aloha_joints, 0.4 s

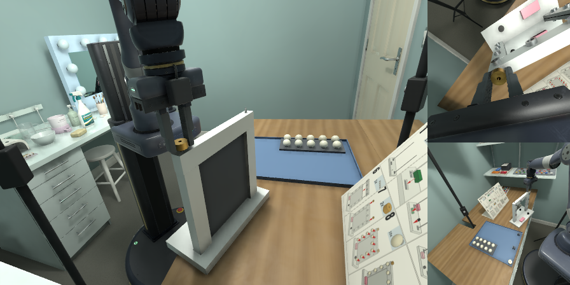R joints 24 39 67 0 74 165, 537 -209 294, 0 0 -100, 15 99 0, 26. Torso joints 580. Base. Camera 843 -413 454, -66 62 -43, 72 68 -12
[0.413, 0.678, 1.166, -0.003, 1.298, 2.881, 0.24, 0.580, 0.000, 0.000, 0.000]

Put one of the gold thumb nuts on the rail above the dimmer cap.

[0.412, 0.681, 1.167, -0.003, 1.293, 2.881, 0.38, 0.580, 0.000, 0.000, 0.000]
